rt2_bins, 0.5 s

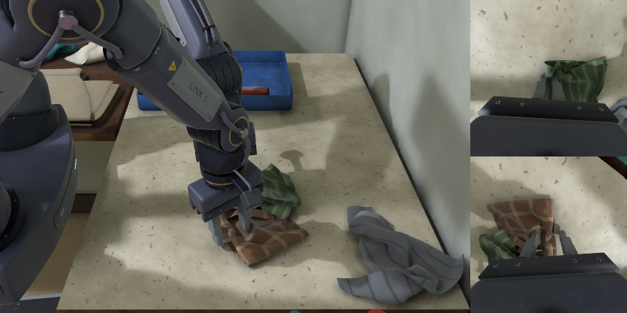R 459 -123 26, 9 5 -100, -89 -45 -10, 44. L 472 11 16, 10 -9 -99, 99 -6 10, 11. Base. Camera 398 -712 611, 9 80 -59, 99 -11 0

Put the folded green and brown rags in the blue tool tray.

0 128 128 122 128 127 128 153 128 128 128 128 128 128 238 128 128 128
